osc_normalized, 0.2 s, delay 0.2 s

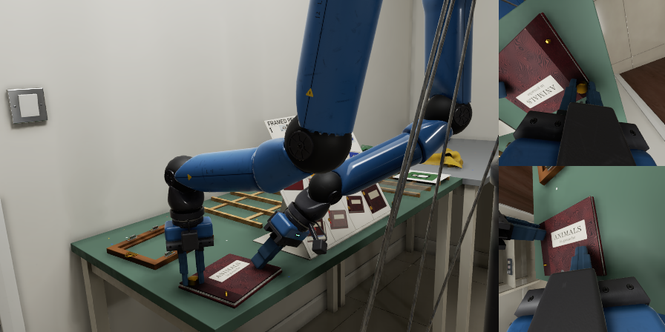R 374 60 30, 57 36 -74, 0 -90 -44, 0. L 456 188 28, 0 0 -100, 69 73 0, 22. Base. Camera -123 747 433, 58 -79 -21, -81 -59 -5

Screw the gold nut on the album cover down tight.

[0.000, 0.000, 0.000, 0.000, 0.000, 0.000, 0.99, 0.002, 0.004, -0.001, 0.002, -0.001, -0.695, 1.00, 0.000, 0.000, 0.000]
